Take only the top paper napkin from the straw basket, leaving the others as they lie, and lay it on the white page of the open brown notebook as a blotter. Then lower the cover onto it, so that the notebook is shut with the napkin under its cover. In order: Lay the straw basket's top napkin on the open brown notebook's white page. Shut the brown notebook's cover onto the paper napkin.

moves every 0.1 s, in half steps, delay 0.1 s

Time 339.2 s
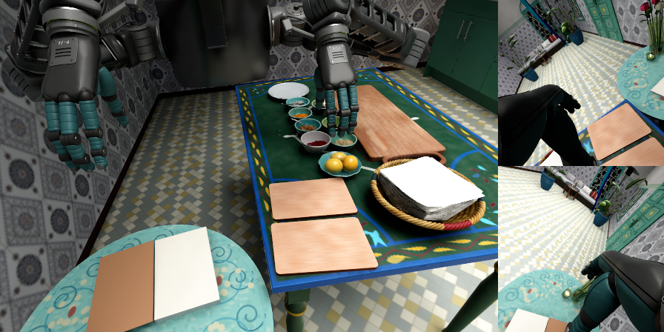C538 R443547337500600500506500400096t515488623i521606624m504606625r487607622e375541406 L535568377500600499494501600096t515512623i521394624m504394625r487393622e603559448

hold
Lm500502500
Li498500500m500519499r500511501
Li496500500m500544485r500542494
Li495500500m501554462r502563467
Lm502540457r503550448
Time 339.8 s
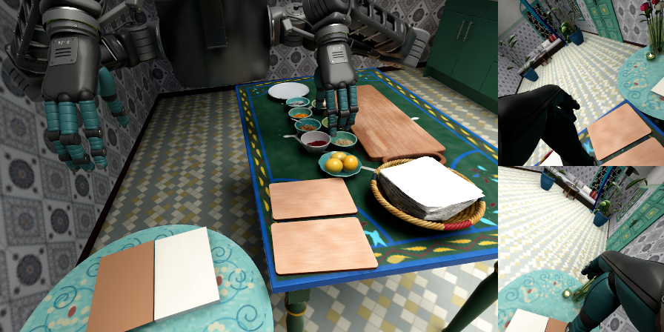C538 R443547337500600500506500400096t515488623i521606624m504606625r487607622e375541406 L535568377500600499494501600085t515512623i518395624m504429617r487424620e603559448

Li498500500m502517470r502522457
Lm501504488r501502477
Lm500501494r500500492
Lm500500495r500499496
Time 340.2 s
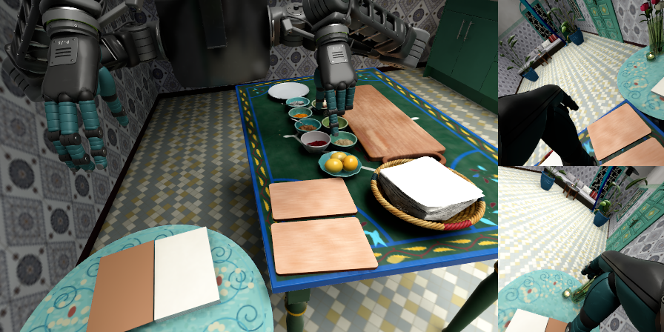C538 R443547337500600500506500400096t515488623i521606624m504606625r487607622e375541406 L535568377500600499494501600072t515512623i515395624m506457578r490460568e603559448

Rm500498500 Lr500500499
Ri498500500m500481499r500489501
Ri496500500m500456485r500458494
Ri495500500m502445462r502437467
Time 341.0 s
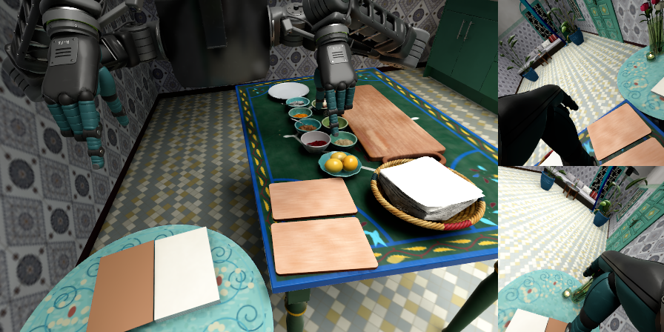C538 R443547337500600500506500400071t515488623i515605624m506544579r490540571e375541406 L535568377500600499494501600072t515512623i515394624m506457574r490460566e603559448

Rm500500495r500500495 Lt500499500i500501500
L506504496503502499500t500488502i500511502
L514508489505504498500t500488501i500513501
L525516479511508496500t500486501i500515501
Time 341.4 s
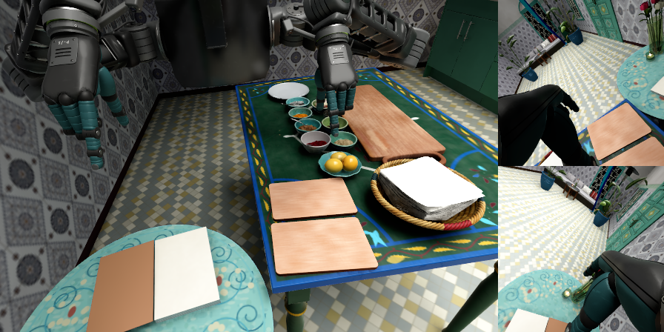C538 R443547337500600500506500400072t515488623i515606624m506544574r490540566e375541406 L537569376500600501495499600057t515503625i515405625m506457574r490460566e603560448

L536522470516512494500t500489500i500512500
L545528466521516492500t500488500i500512500
L552532460524518491500t500488500i500512500
L555534457526518492500t500489500i500512500
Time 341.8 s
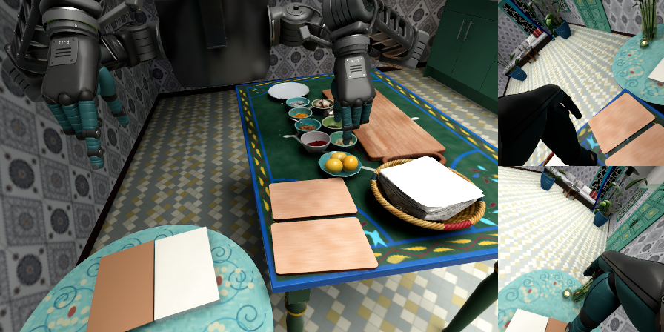C538 R443547337500600500506500400072t515488623i515606624m506544574r490540566e375541406 L545574370506599514505485599035t515488625i515421625m506457574r490460566e602560447

L556534455524518491500t500490500i500512500
L556534455524518491500t500491500i500512500
L553534456524518491500t500491500i500505500
L553534456524518491500t500490500i500505500
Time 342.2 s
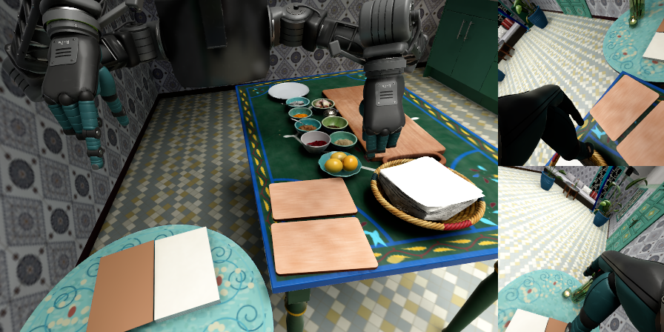C538 R443547337500600500506500400072t515488623i515606624m506544574r490540566e375541406 L557581362514594530516468593016t515476625i516434626m506457574r490460566e598561441

L553534456524518491500t500490498i501512497m500500499r500500499
L555536457525518489500t500496500i500503500m500500501r500500499
L555536457525518489500t501489497i502511497m500500499
L555536457524520491500t502479492i503518492m500500497r500500497
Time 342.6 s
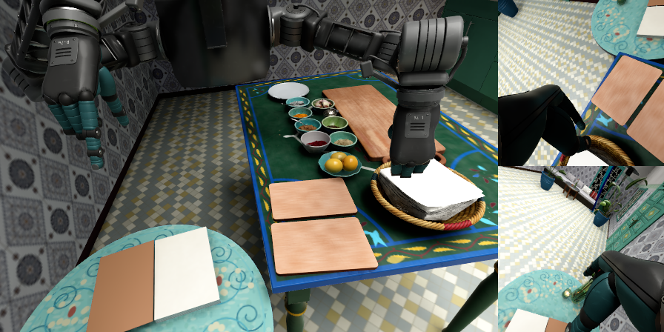C538 R443547337500600500506499400072t515488623i515606624m506544574r490540566e375541406 L569588354524586544524450583003t516467624i516442625m506457574r490460565e592560433

L554536455524520491500t500503501i499496501m500500501r500500501
L553536456524518491500t499509503m500500502
L550538459522518490500r500500502
L544540467522516490500
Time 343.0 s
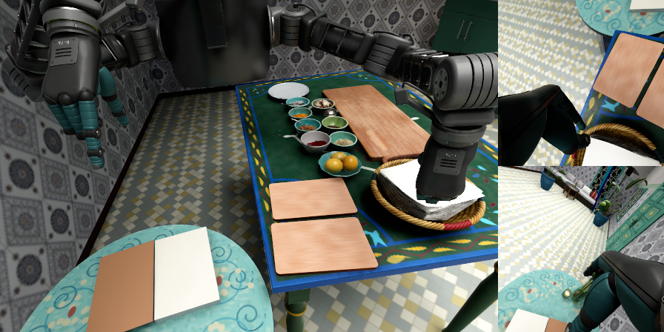C538 R443547337500600500506499400072t515488623i515606624m506544574r490540566e375541406 L579594347534577554531437572004t515467624i516440625m506457574r490460566e584558425

L537544477519516491500
L526546488517514492500
L517546497513512495500
L508538502509508495500
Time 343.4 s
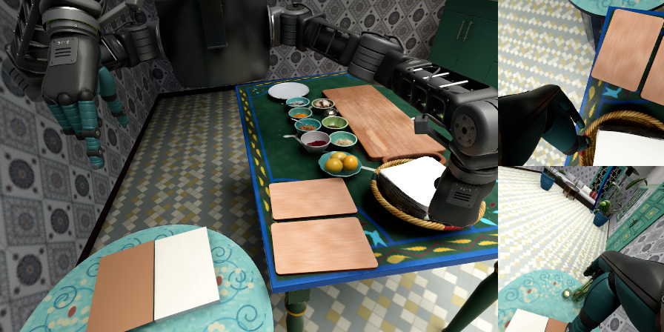C538 R443547337500600500506500400072t515488623i515606624m506544574r490540566e375541406 L586603343544567560534426558006t515469625i515438625m506456575r490460566e568555415

L505530504506506496500
L501520503504504497500
hold
hold
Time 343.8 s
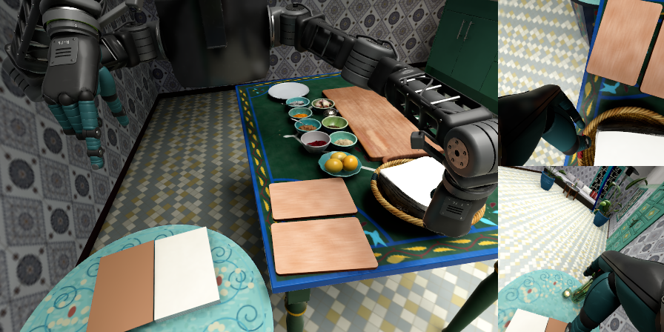C538 R443547337500600500506500400072t515488623i515606624m506544574r490540566e375541406 L586608344547564561535423554006t515469625i515438625m506456575r490460566e566556414

hold
L500506504503494504500
L499512513504490506500
L498518519505486509500
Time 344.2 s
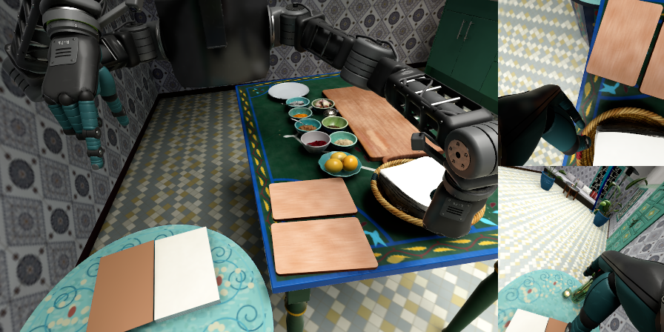C538 R443547337500600500506500400072t515488623i515606624m506544574r490540566e375541406 L586609345543564563534423554006t515469625i515438625m506456575r490460566e566557414

L500518524507484510500
L502514523506486507500
L506506520505492504500
L510502520501496503500
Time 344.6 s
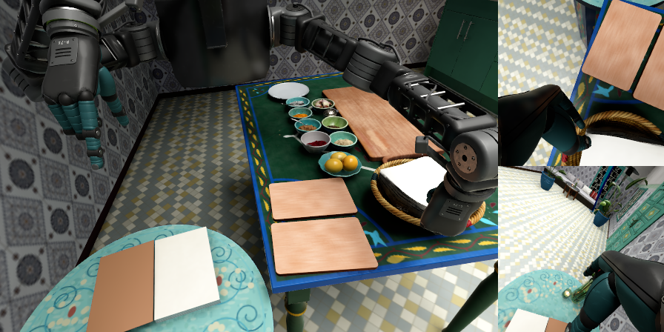C538 R443547337500600500506500400072t515488623i515606624m506544574r490540566e375541406 L586612349535564568533423555006t515469625i515438625m506456575r490460566e568559415

L510498520
L512498521
L511496518
L510496516
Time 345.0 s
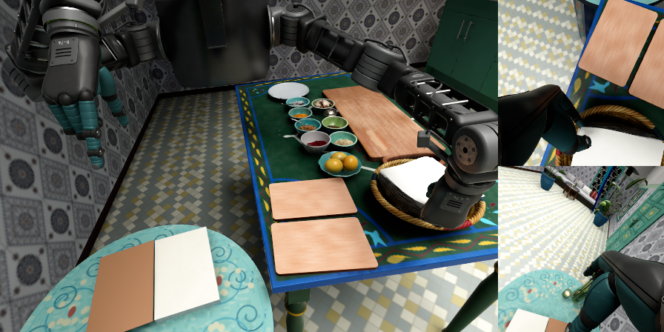C538 R443547337500600500506500400072t515488623i515606624m506544574r490540566e375541406 L588611353534564569533424555006t515469625i515438625m506456575r490460566e575561419

L508498512
L503500508
hold
L500500500
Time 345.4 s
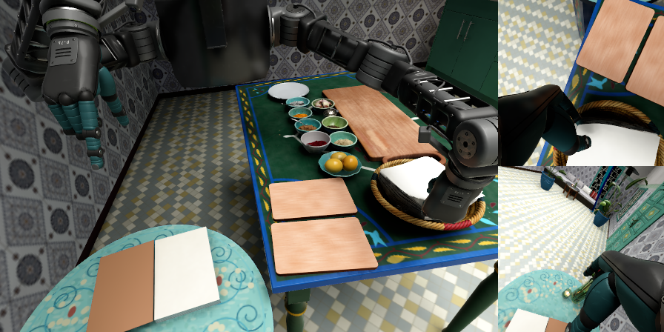C538 R443547337500600500506500400072t515488623i515606624m506544574r490540566e375541406 L589611355534564569533424555006t515469625i515438625m506456575r490460566e579562422

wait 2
Lt500493500i501505500
hold
Lt500494500i500505500
Lt500494500i500505500
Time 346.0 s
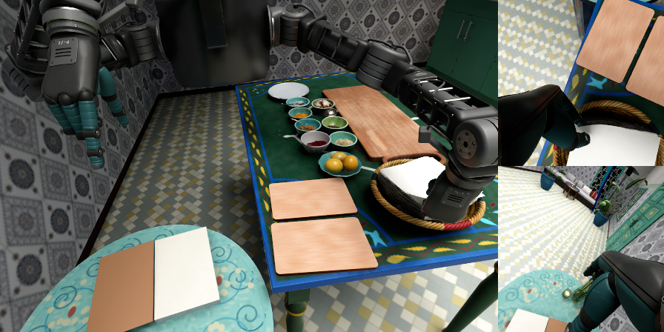C538 R443547337500600500506500400072t515488623i515606624m506544574r490540566e375541406 L589611355534564569533424555000t515462625i516443626m506457575r490460566e579562422

Lt500495500i500505500
Lt500494500i501506500
Lt500494500i501506499
Lt500493499i501507498
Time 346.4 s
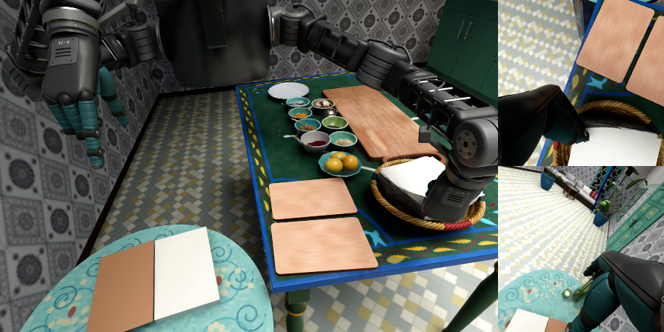C538 R443547337500600500506500400072t515488623i515606624m506544574r490540566e375541406 L589611355534564569533424555000t515460626i516446626m506457575r490460566e579562422

L500494500t500492497i501509497m500500499r500500499
L500484500t500490497m500500497r500500497
L498466499500498500500i502510497e506478501
L496448500497494501500m500500497r500500497e513474501
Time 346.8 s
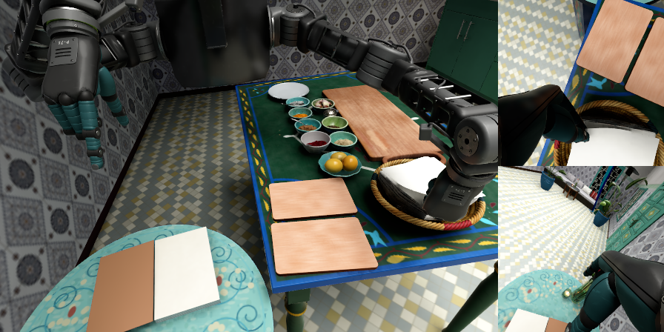C538 R443547337500600500506500400072t515488623i515606624m506544574r490540566e375541406 L589608355533564569533424555000t515459626i516446626m506456572r490460564e579561422

L489430499495488502500m500500497r500499498
L483416499489482504500m500500497r500499498
L475404497487476505500t500490497
L472396498487470505500
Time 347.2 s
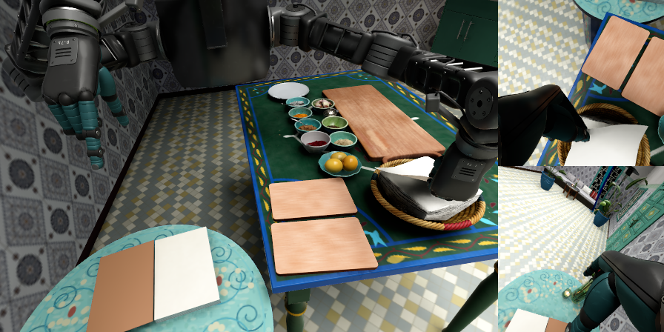C538 R443547337500600500506500400072t515488623i515606624m506544574r490540566e375542406 L585592355524570568528428564000t515460626i517447626m506456569r490459561e583555424

L470398497487468505500e515458509
L470402499486470507500e523442513
Re500498500 L474416499487474505500e521442516
L482434501489480504500e514456509
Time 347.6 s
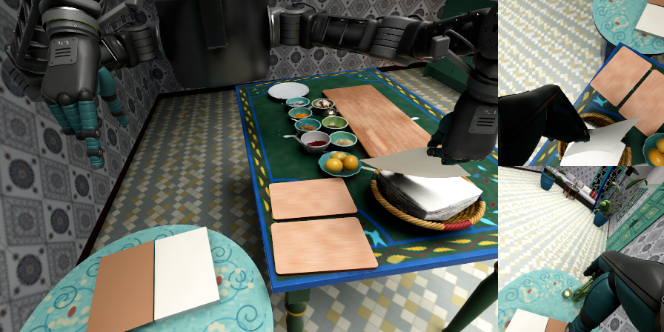C538 R443547337500600500506500400072t515488623i515606624m506544574r490540566e375542406 L579572354508577564516436575000t515460626i517447626m506456568r490459561e587545426

L487458500494488504500
hold
L498496499500498500500
hold
